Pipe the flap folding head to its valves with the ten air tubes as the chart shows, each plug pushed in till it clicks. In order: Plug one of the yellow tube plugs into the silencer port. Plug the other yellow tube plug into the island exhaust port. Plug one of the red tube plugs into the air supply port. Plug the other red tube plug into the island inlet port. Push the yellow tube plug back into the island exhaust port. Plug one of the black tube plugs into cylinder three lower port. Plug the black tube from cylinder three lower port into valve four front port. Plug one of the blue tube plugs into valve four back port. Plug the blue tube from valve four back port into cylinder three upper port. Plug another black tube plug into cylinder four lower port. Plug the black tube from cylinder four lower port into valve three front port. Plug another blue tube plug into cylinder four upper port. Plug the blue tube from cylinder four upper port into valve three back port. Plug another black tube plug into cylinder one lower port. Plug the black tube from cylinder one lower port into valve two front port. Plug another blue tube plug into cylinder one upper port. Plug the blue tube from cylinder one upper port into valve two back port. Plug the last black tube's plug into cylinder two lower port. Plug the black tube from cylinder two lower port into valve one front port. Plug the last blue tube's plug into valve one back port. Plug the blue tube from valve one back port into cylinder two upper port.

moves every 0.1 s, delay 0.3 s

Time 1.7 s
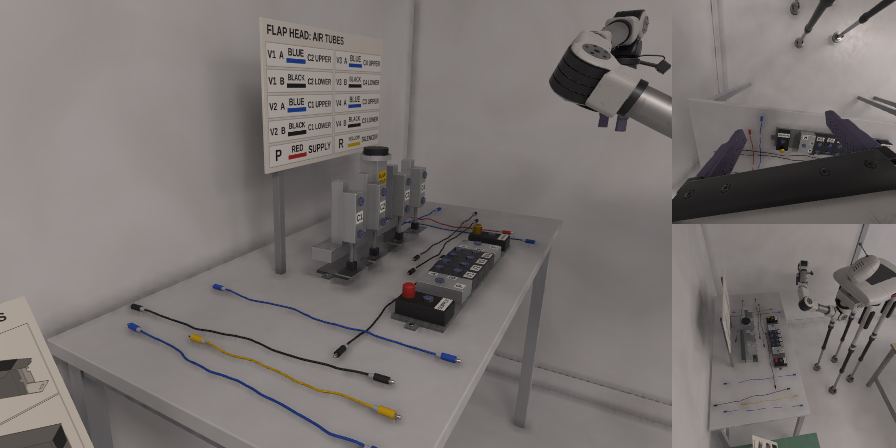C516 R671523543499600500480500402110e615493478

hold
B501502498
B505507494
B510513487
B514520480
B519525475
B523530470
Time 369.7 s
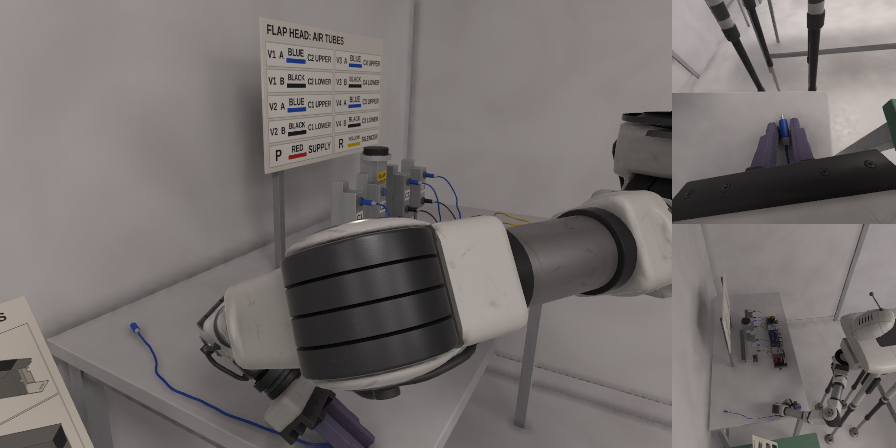C516 R512609372574563478472500404014e506530314

R501496500
R501485500
R500469500e503478496
R499455500e505470495
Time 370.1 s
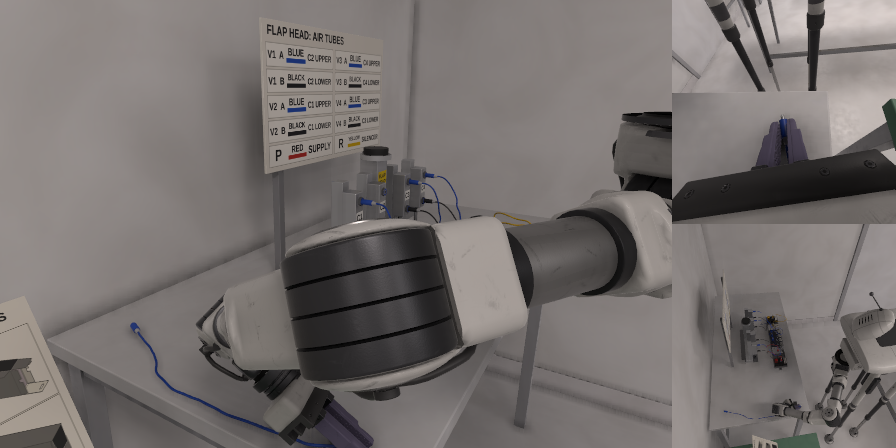C516 R512609372575563478472500404010e506530314

R500460500e506475495
R500480500
hold
hold
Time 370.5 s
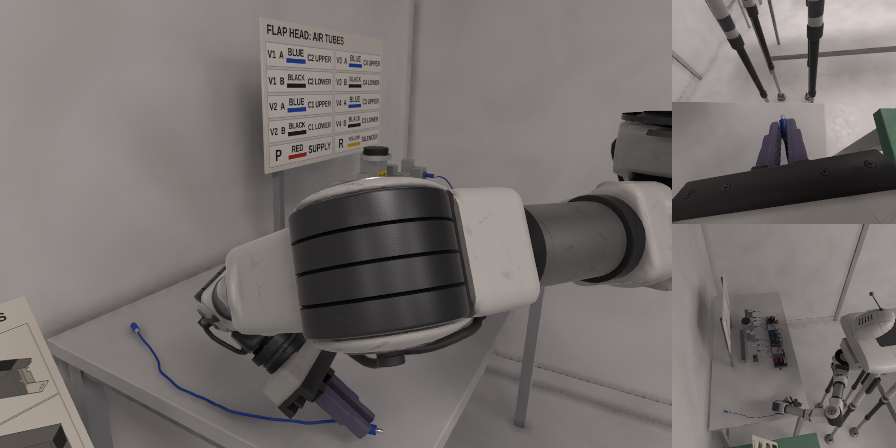C516 R512595372574564478471500404010e508519312

hold
hold
R504494510501501504500
R509487522503503508500
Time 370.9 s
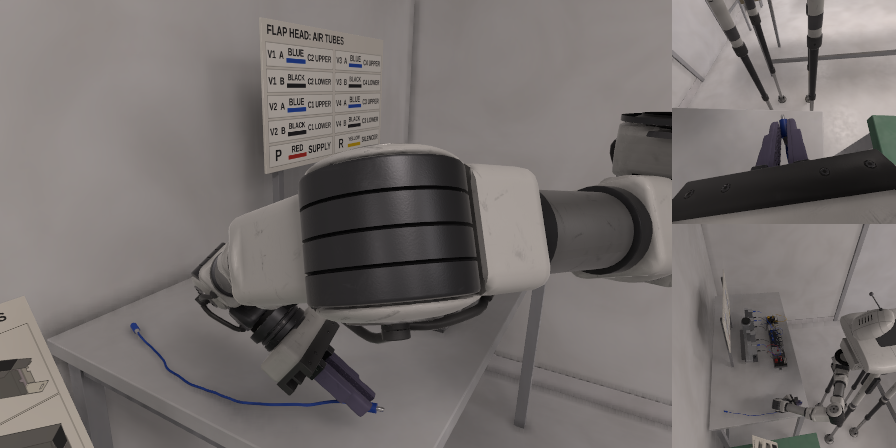C516 R512592372575563478472500404010e508519312

R513480532504504511500
R515475538504504513500e498474515
R516474541505504514500e497472519
R516474542506505514500e497474521
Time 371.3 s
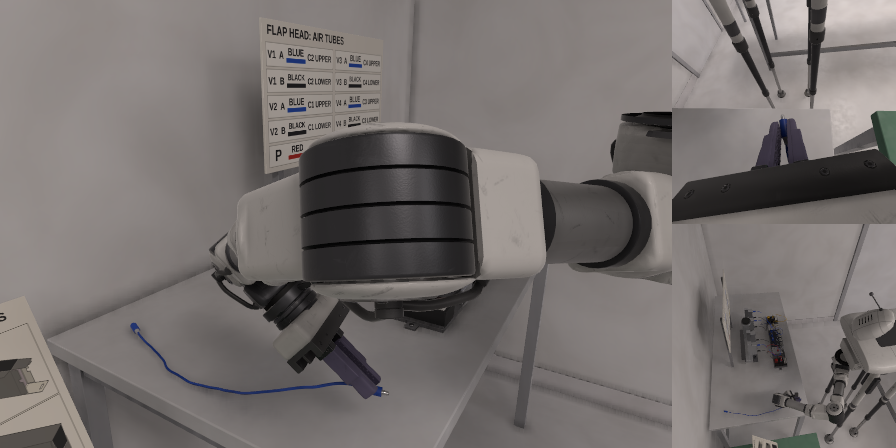C516 R515587380567571477468500405010e508514315

R517475543506505513500e495485520
R517478544506505513500e492495523
R517481545506505514500e489501527
R518484547507505514500e488502533
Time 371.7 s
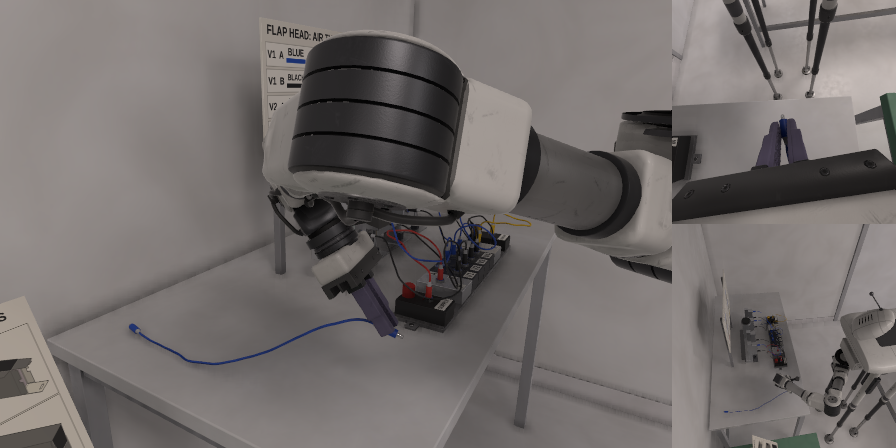C516 R523576398548585479461499408010e506504324

R519488548507505514500e490495539
R519492549507505513500e490497543
R519496550508505513500e491502547
R519499550508505513500
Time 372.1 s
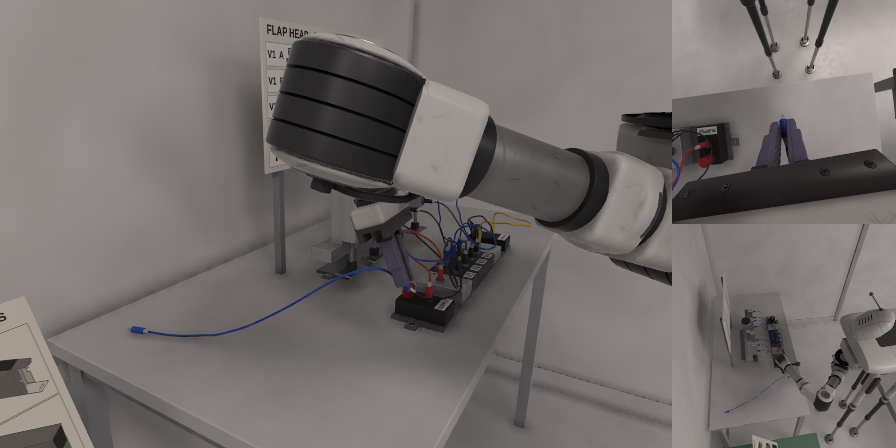C516 R529569416530594484455499411010e503504334

R520500550508505513500e498499551
R520500550508505513500e500504553
R519501551509505513500e505499553
R519501551509505513500e508501552
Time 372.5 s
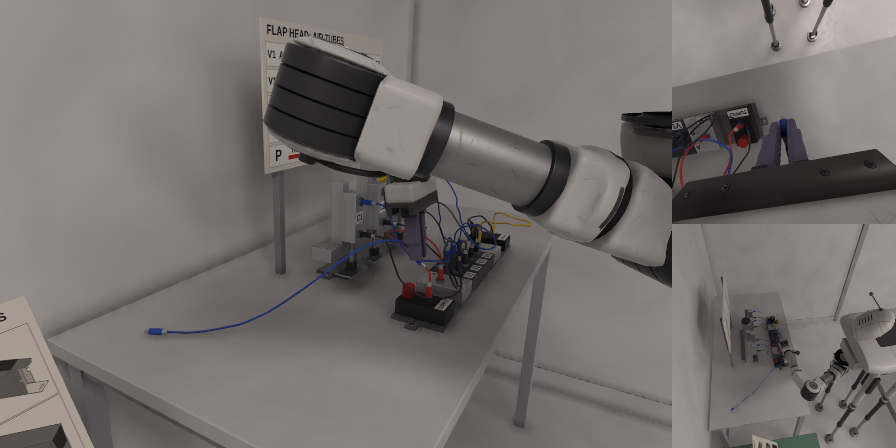C516 R539568440508600494447499415010e499502360

R519500551509505512500e510506552
R519500551509505512500e515502550
R519500551510505512500e520495548
R520499551510505513500
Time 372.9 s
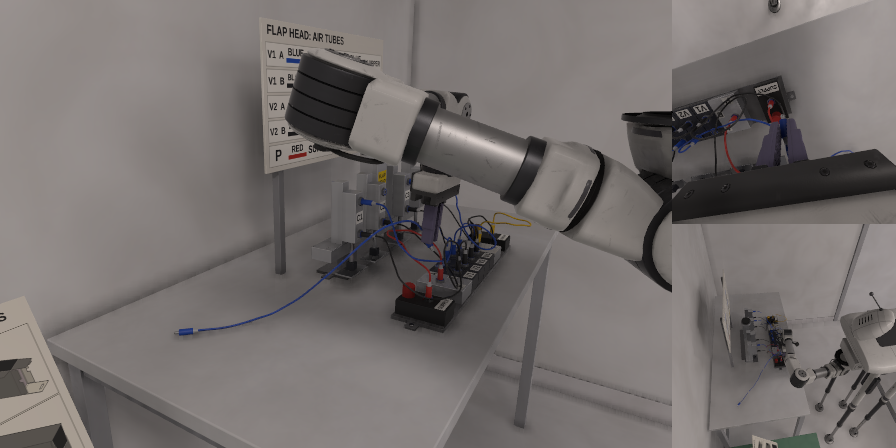C516 R548568462489599507441499419010e502504384

R520499551510505512500e526496544
R519499551510505512500e523511543
R518501550511506512500e523514540
R516505546511506513500e525507535
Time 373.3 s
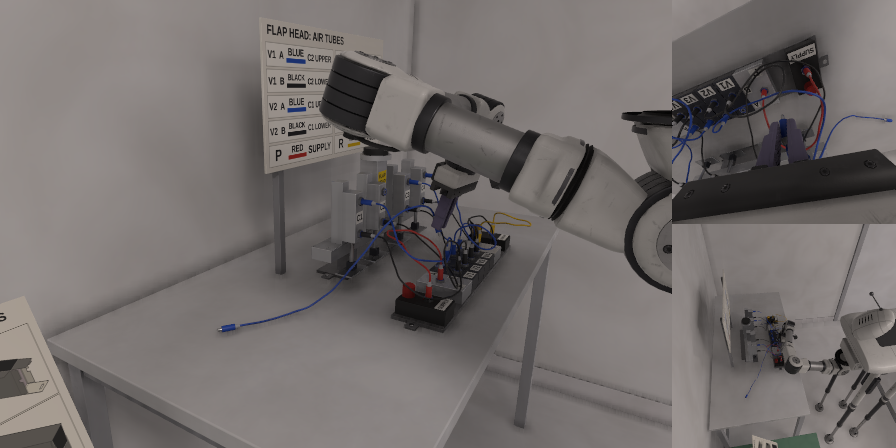C516 R557567484473594522435499424010e513502404

R512519535511505513500
R507533523511505511500
R501538511507504507500
R498535503503502503500
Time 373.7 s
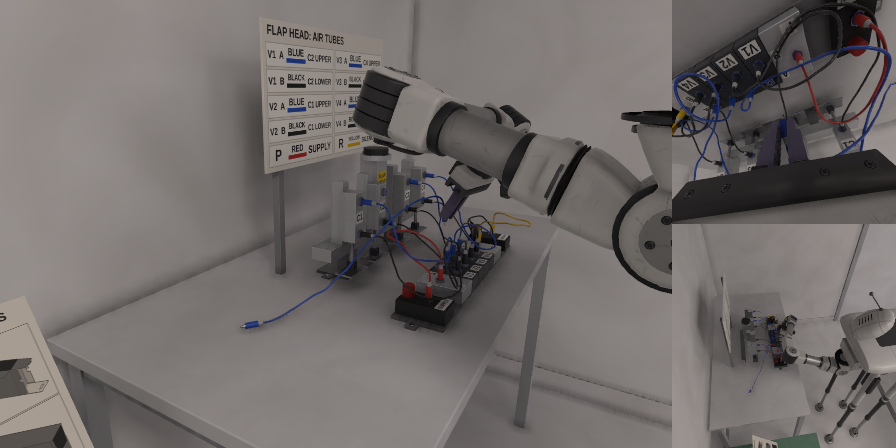C516 R564570504459583538430499429010e523506420

R499527500
R499520499
R499511499
hold
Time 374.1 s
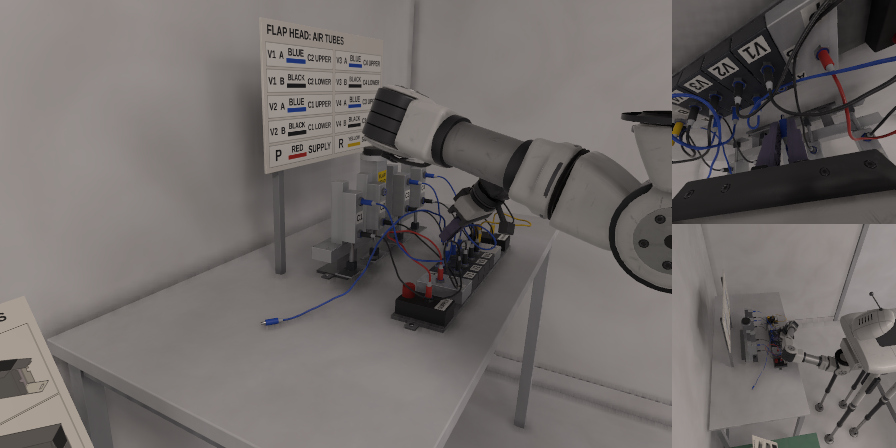C516 R565584507456577546427499431010e525513424

hold
hold
hold
hold
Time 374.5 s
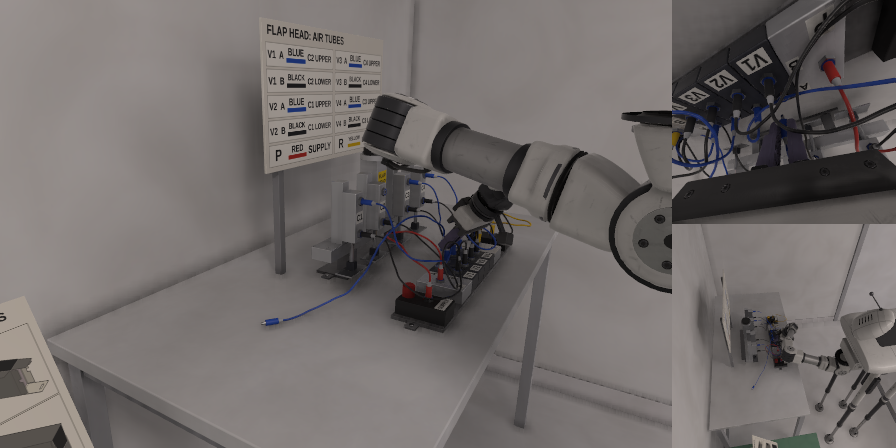C516 R565587507456577546427499431010e525514424

hold
R500491500
R500481500
R500469500497498497500
R500461498494496494500
R500458493492495491500e497485491
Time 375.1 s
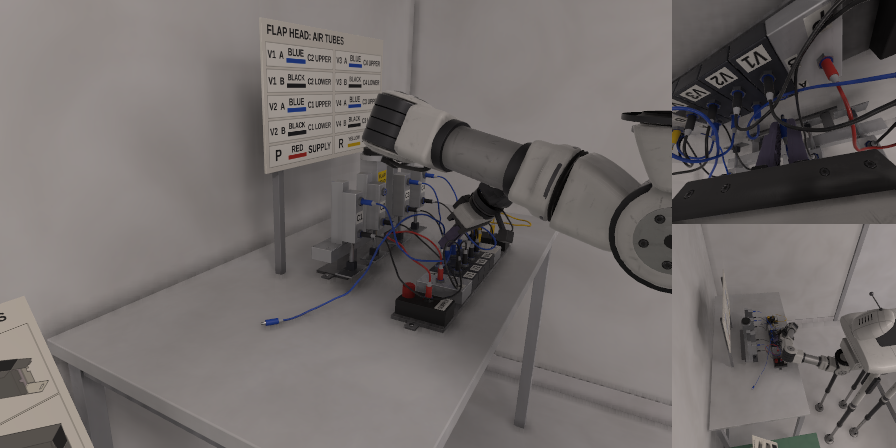C516 R565585506456577546427499431010e524513424

R500460485490494489500e494488489
R497473470488493488500
R495487457488492487500
R491498449489493487500
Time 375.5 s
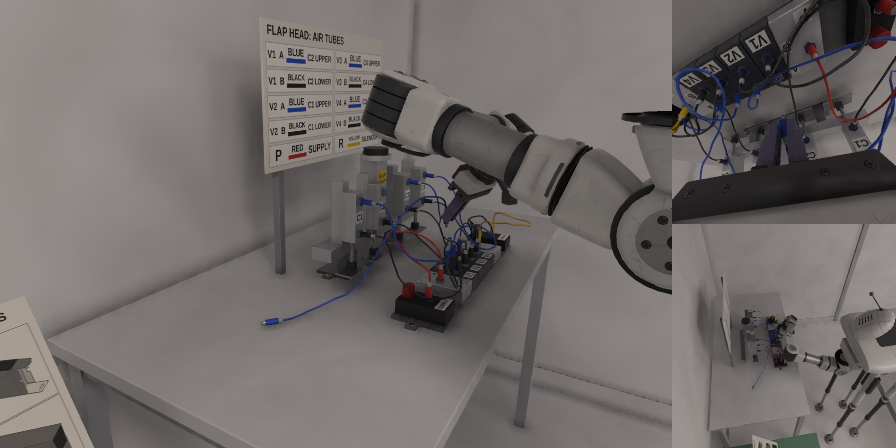C516 R565566503463587533432500426010e523505419

R489503446490493487500
R486506447490493487500
R485507450490493487500
R483509451490493486500
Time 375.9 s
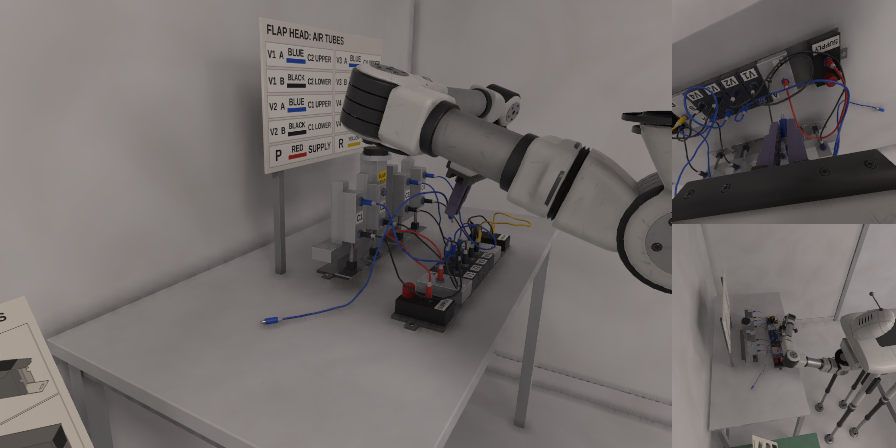C516 R561563483478596516440500420010e513505407

R482510450490492485500
R480510449491492484500
R479510450491493484500
R479511450491493484500
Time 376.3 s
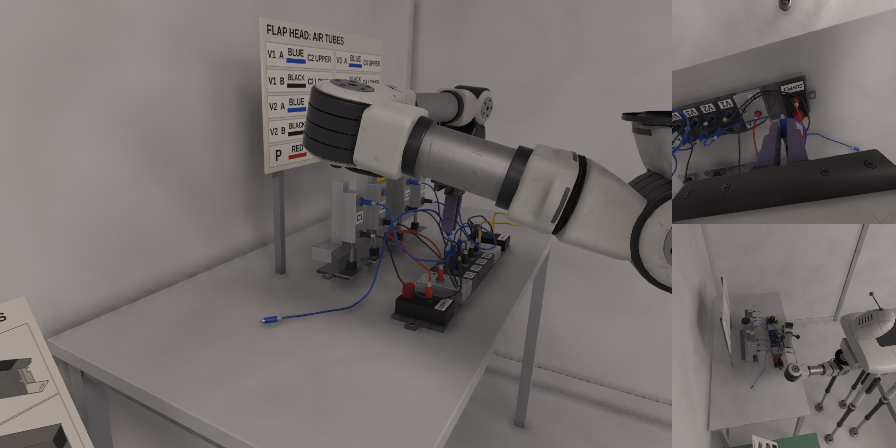C516 R554566461498600501449500414010e501512388

R479511450492493485500
R479511450493492484500
R479511450493492484500
R480512452493493484500
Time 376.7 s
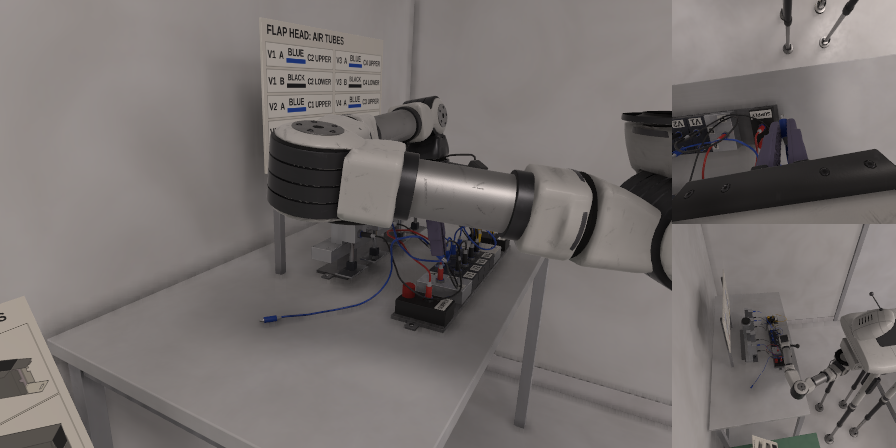C516 R546570443519598491457500410010e496520370

R482514454493493483500
R483517454494493483500
R483519453495494484500e517518450
R483521454495494485500e518508454
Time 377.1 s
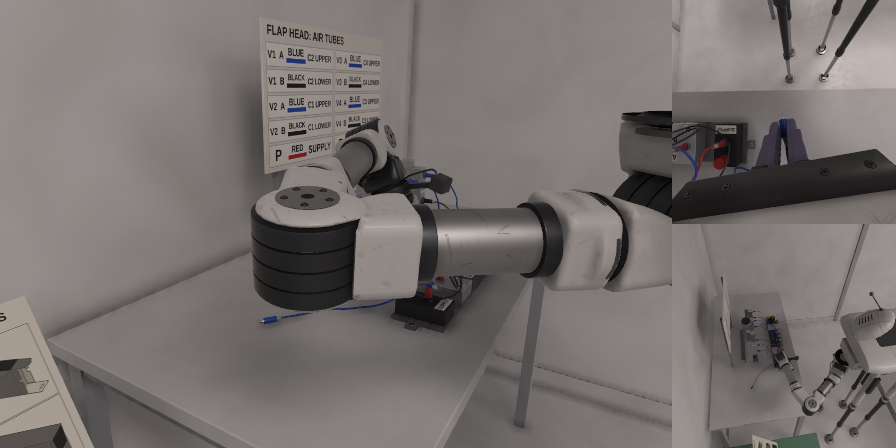C516 R538574422543589486468500405010e496531344

R484524457496493485500e518501460
R486527461496493485500e516503469
R488530467497494486500e514511477
R493535479498497492500
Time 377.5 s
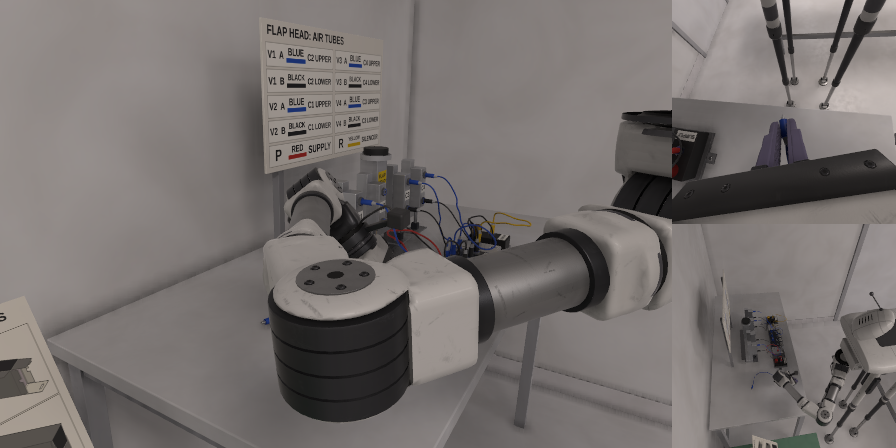C516 R530584400567573486479500402010e504540318

R497538490
R499535498
R499529500
R500519500
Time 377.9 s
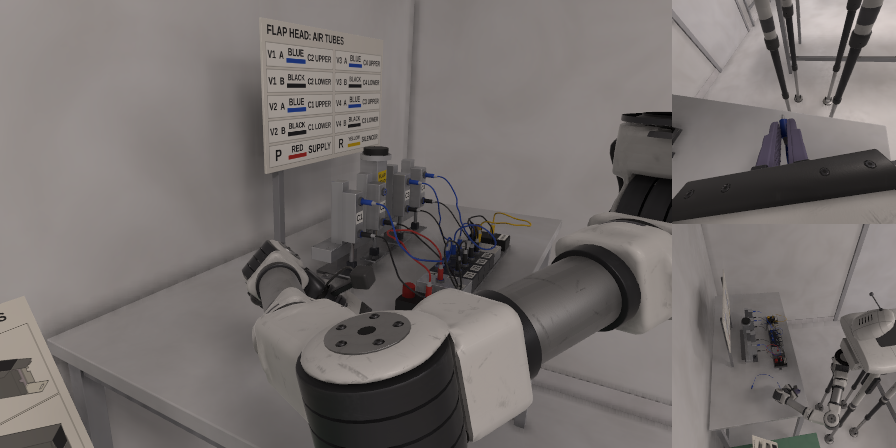C516 R526599390577563488484500401010e509547312

R500511500
hold
hold
R500500500
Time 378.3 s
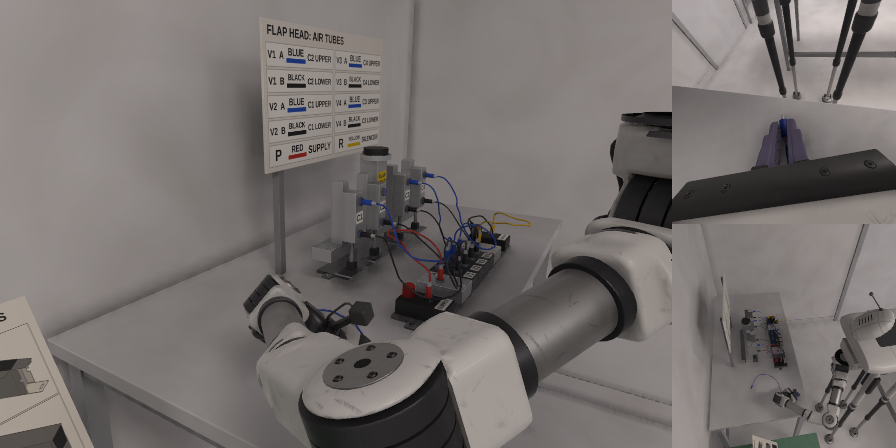C516 R526608390577563488484500401010e509551313

hold
R500500500500500500518
hold
hold
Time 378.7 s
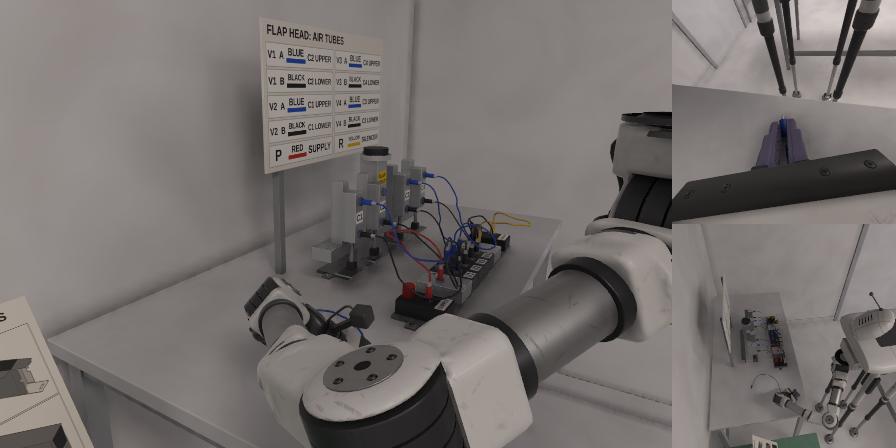C516 R526608390576563488484500401010e509551313

hold
hold
hold
hold
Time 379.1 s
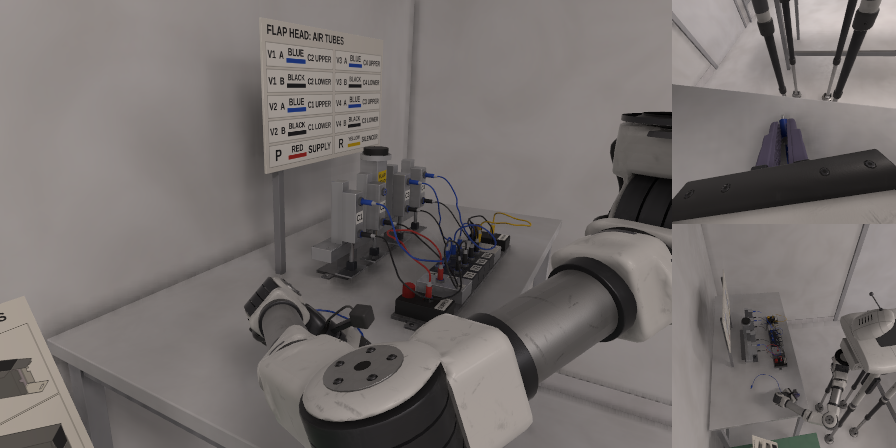C516 R526608390576563488484500401023e509551313

hold
hold
hold
hold
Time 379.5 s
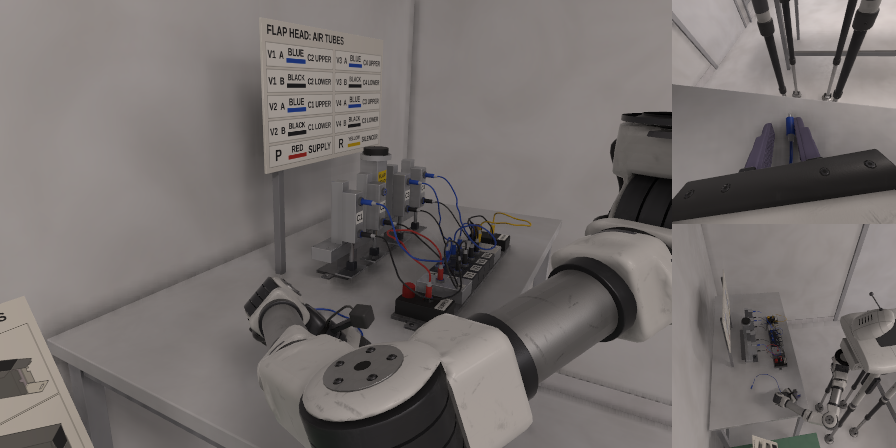C516 R526608390576563488484500401028e509551313

hold
hold
R500493500
R500486500
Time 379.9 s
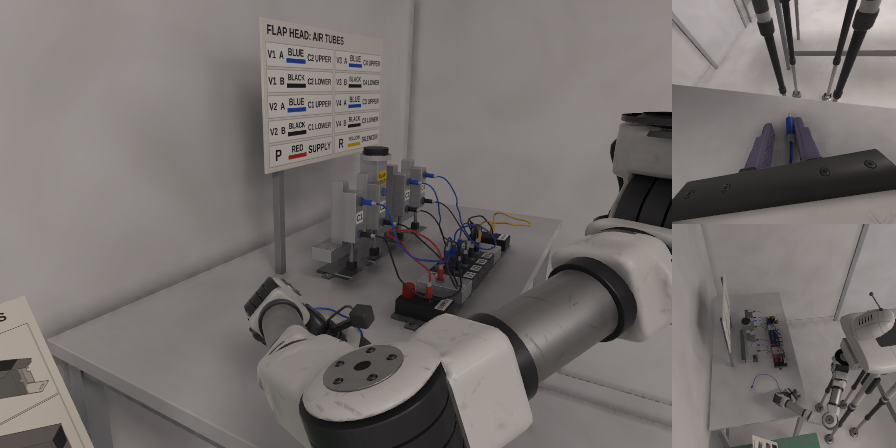C516 R526608390576563488484500401028e509551313

R498479500
R495474501e497483499
R487470502e492470505
R481470503e491467508
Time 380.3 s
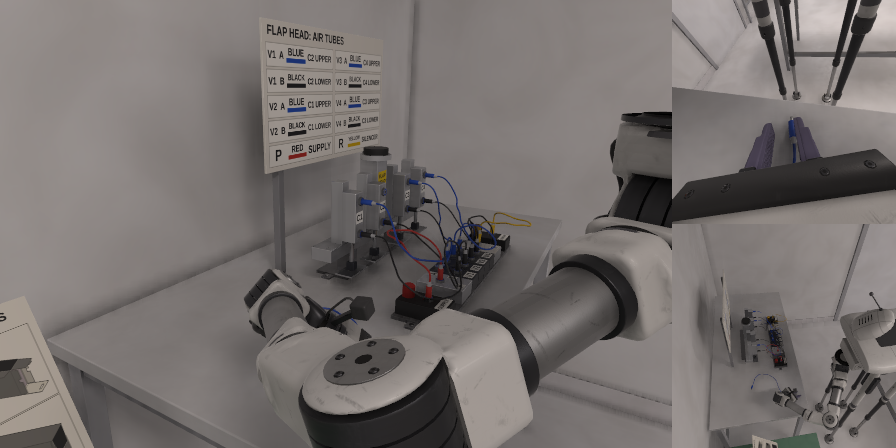C516 R526603390576563488484500401028e509549313

R484486503e494483507
R493505501e498500504
R500515500e500508501
R503515500e501508500
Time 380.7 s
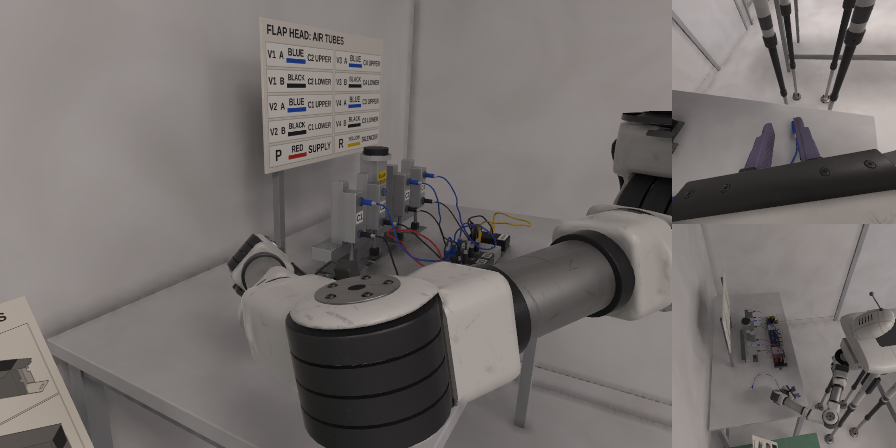C516 R520592391576563488484500401028e506538315

R503509500e501505500
Re501501499
hold
hold
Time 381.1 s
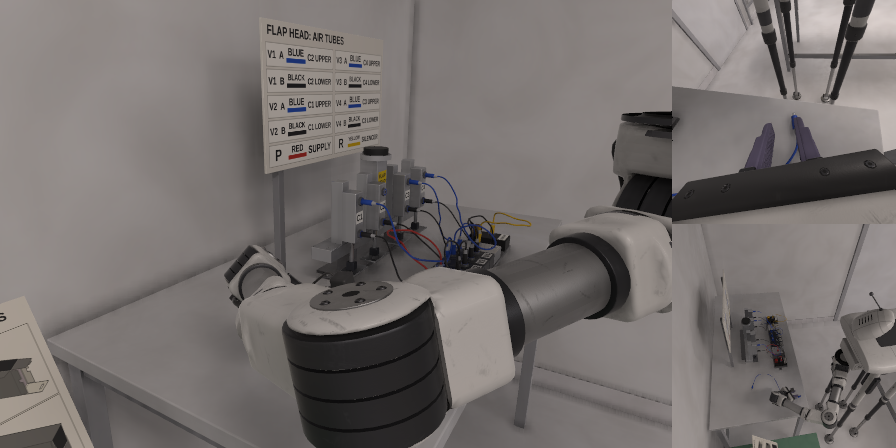C516 R520598391577563487484500401028e506541315

hold
hold
hold
hold
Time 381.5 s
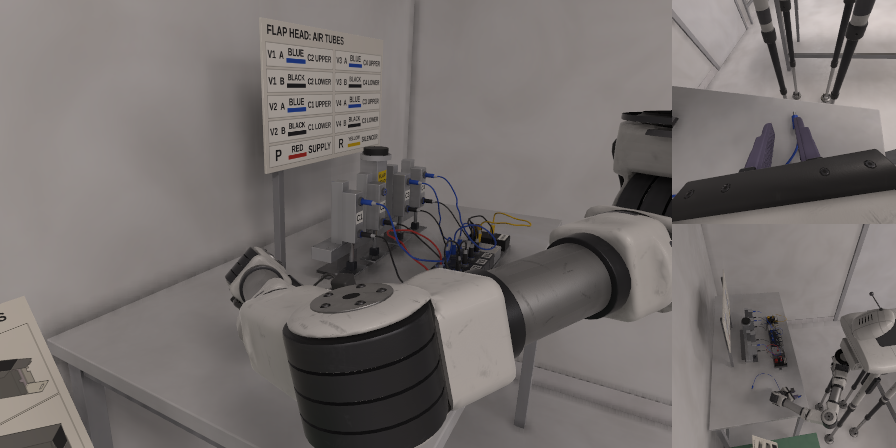C516 R520598391576563488484500401028e506541315

hold
hold
hold
R496489497500504500500e497487504
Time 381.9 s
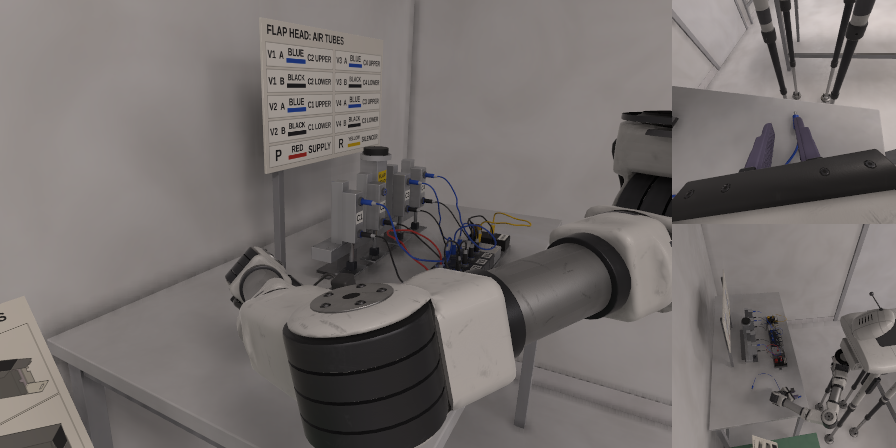C516 R520598391576563488484500401028e506541315

R493479494500508500500e493470509
R495487493500509500500e494477510
R500502494500508499500e497495506
R504513495e499504502
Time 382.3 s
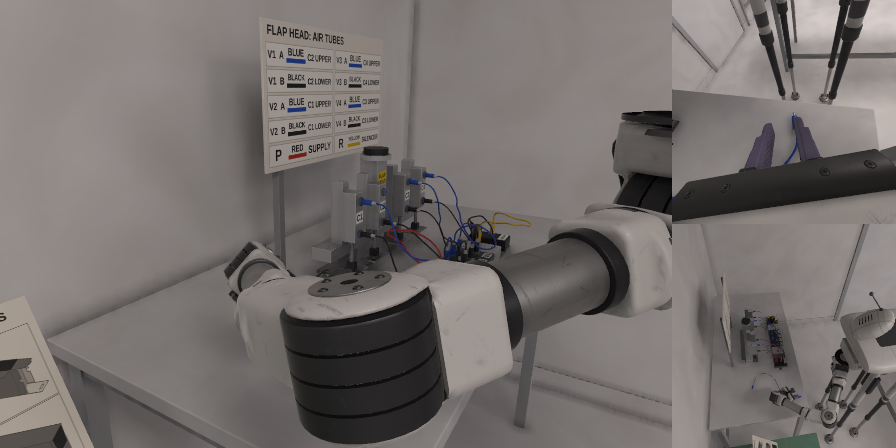C516 R518593390576563483479500402028e505535317

R505517497500501500500e500508501
R503511499e501506499
Re500502500
hold
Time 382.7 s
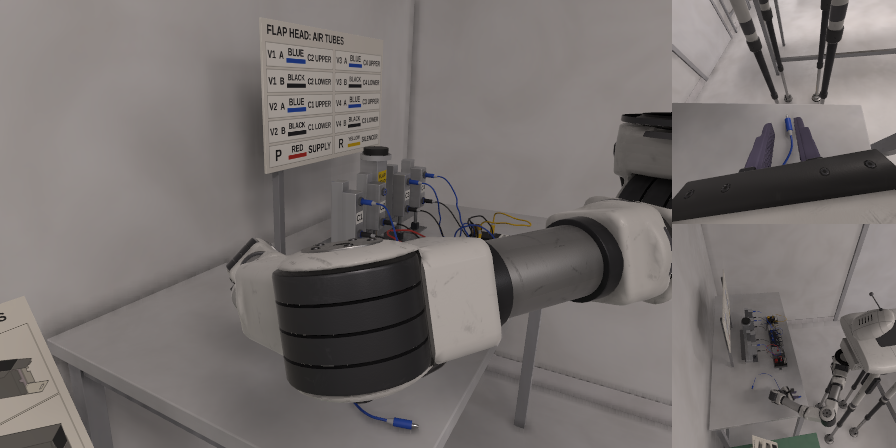C516 R519596388575563478472500404028e504534318

hold
hold
R501500500
hold
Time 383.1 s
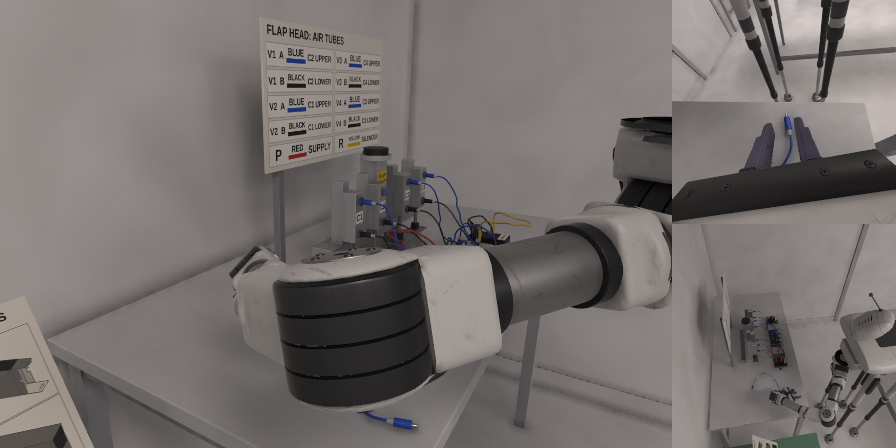C516 R520598388575563478472500404028e504535318

hold
R507509497500500500490
R514518494500499500500
R514522494
R510522496
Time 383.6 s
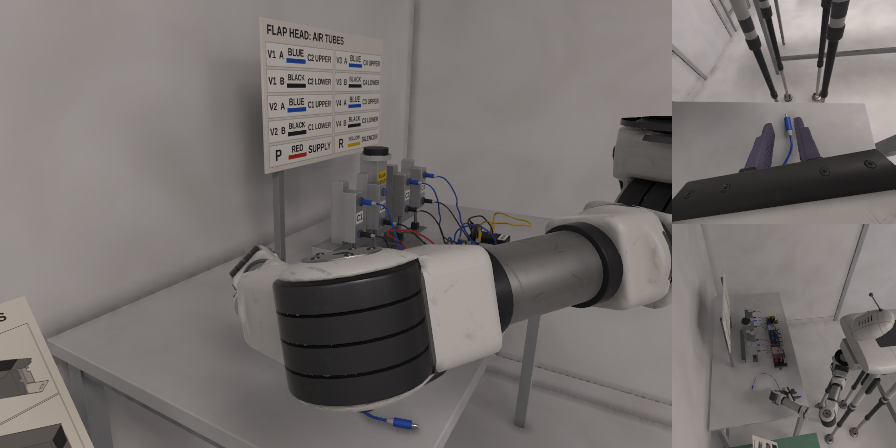C516 R521599387575563478472500404028e504536318

R506518498
R502513499
R500507500
hold
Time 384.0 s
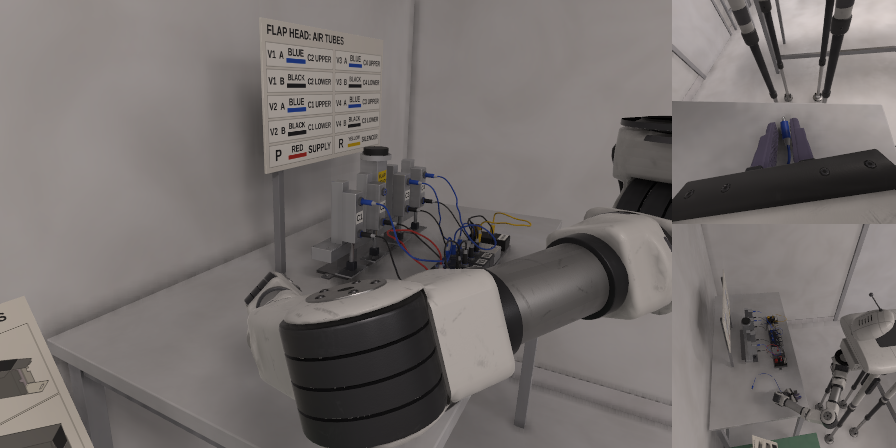C516 R526608385575563479473500404018e506540316

hold
R500504500500500501482
hold
hold
hold
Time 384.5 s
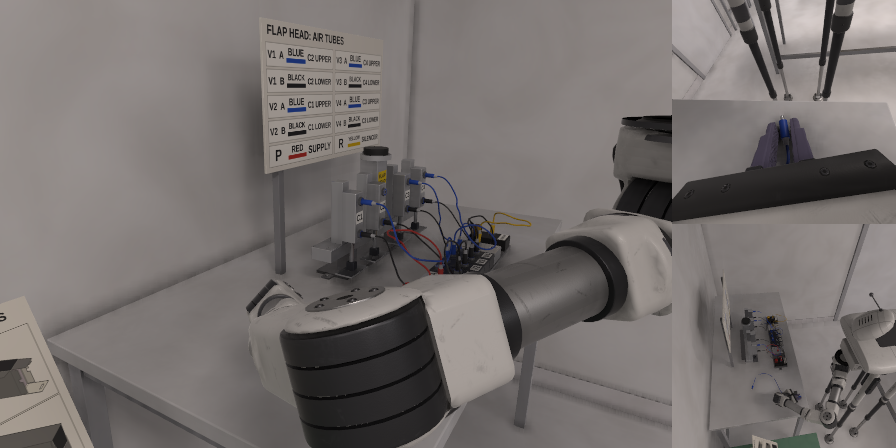C516 R526609385575562478473500404018e506542316

hold
hold
R500497500
R500487500
R500470500
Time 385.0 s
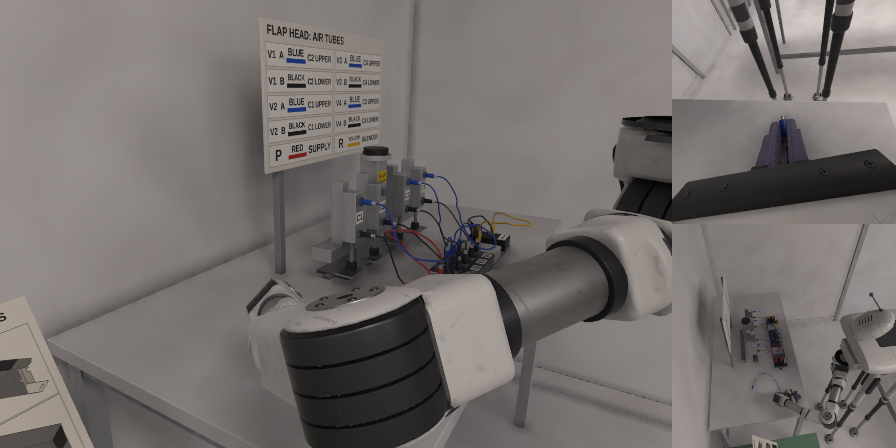C516 R526609385575563478473500404010e506542316

R500455500
R500460500e501477495
R500480500e501486498
hold
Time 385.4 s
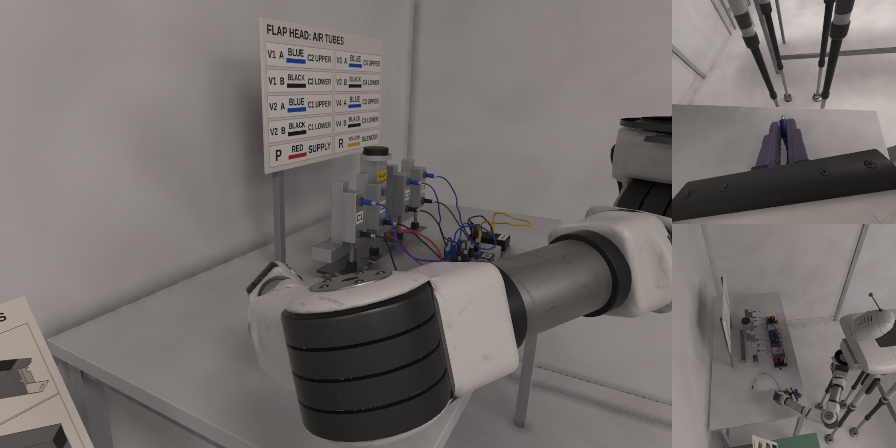C516 R526600385574563479473500404010e506538315

hold
hold
hold
R500499500
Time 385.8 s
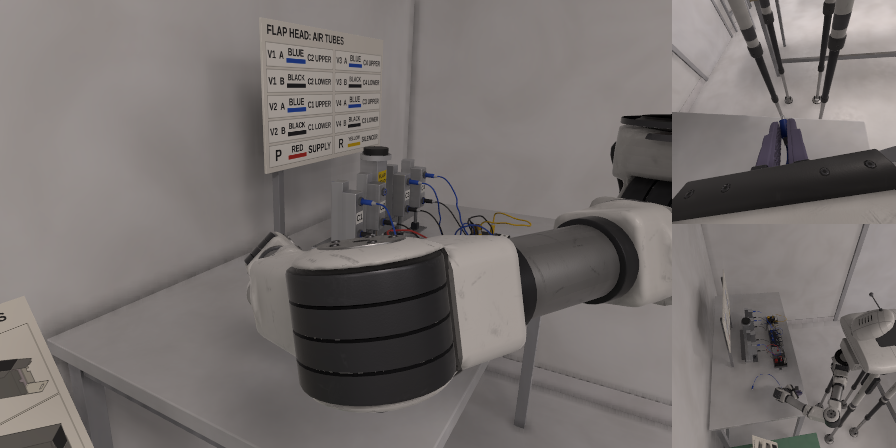C516 R526592385575563479473500404010e507532314

hold
R500499500
hold
hold
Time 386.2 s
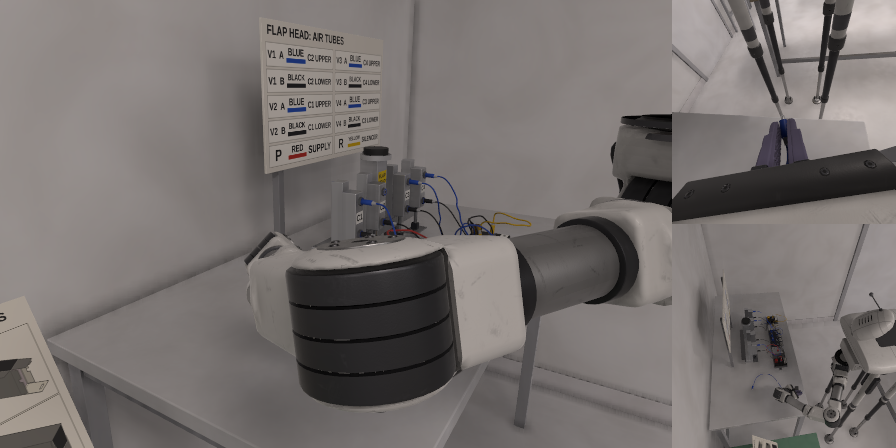C516 R526592385575563479473500404010e507532314

hold
R503493510501500504500
R506486522503501509500
R510479532504502513500
R512475537505503515500
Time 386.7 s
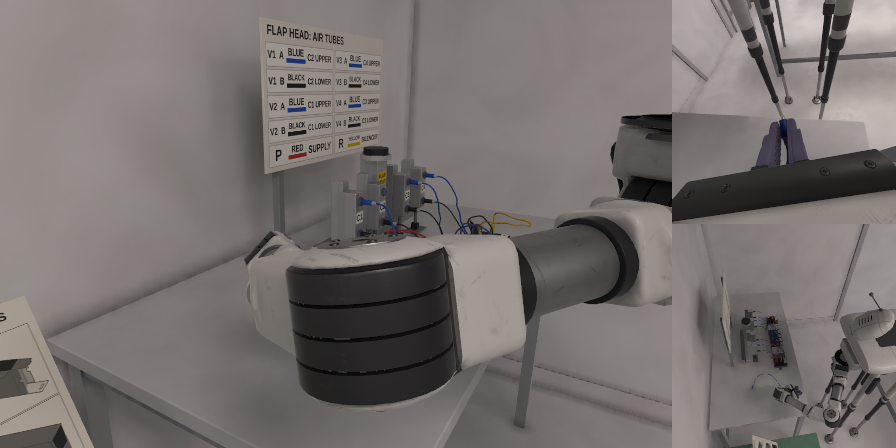C516 R526592385574564479473500404010e506531314

R512473540505503516500e491470527
R512473542506503517500e492469530
R513475543506503517500e493470534
R514478544507503517500e495470537
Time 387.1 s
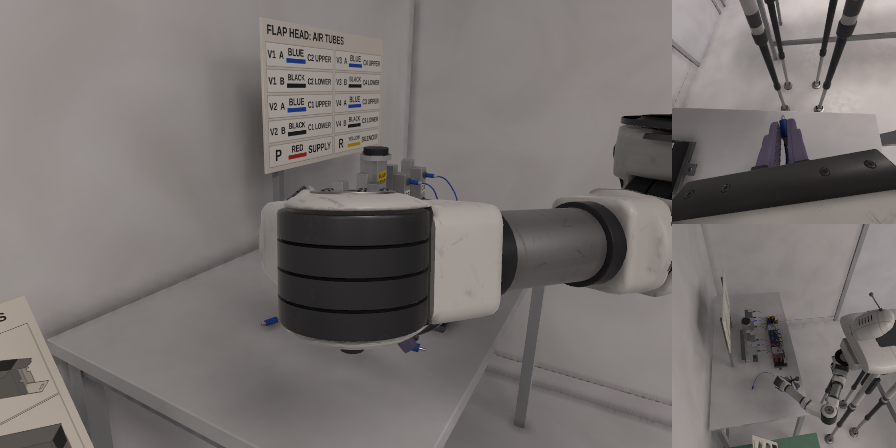C516 R529584397561576480470499405010e504524320

R514482545507503517500e497471541
R514485547507503516500e498476545
R515490549507503516500e496490549
R515494550507503517500e497495553
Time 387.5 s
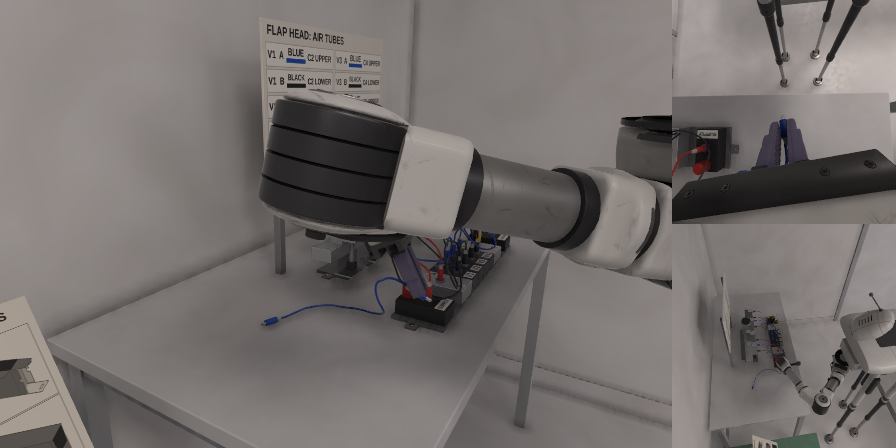C516 R536572418535592486464499407010e500507340

R515497550507503517500e499501556
R515499550508503516500e505496556
R515500551508503516500e508499556
R515500551508503516500e511502557
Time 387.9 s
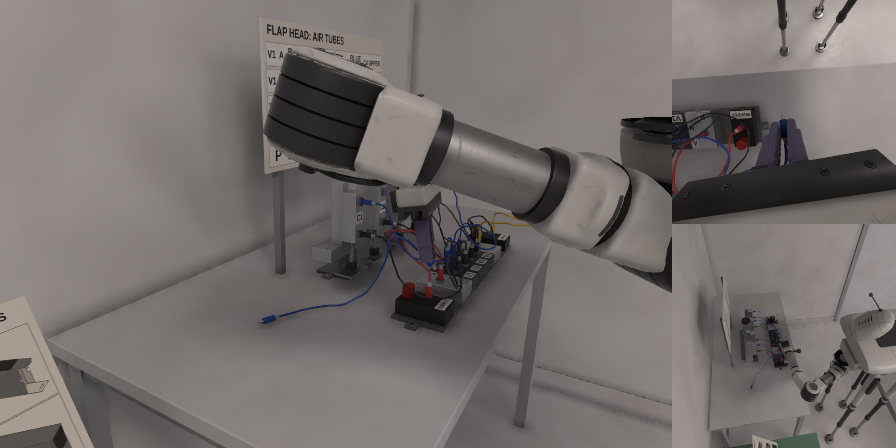C516 R542568440511599494460499408010e499504363

R515501551508503516500e516500556
R515500551508503517500e519505556
R515500551508503517500e523504553
R515500551508503516500e529497549
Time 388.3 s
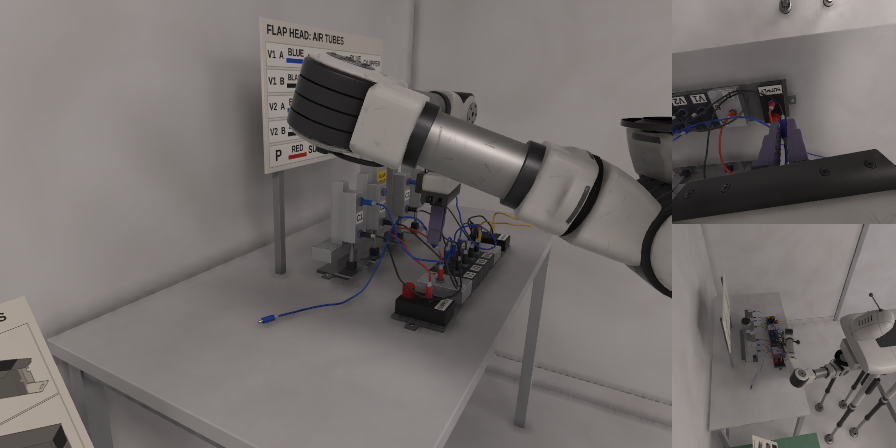C516 R548568459490599504457500410010e502504382

R515499551509504516500e533493545
R515499550509504516500e534495542
R513501546509503516500
R511505541509503515500
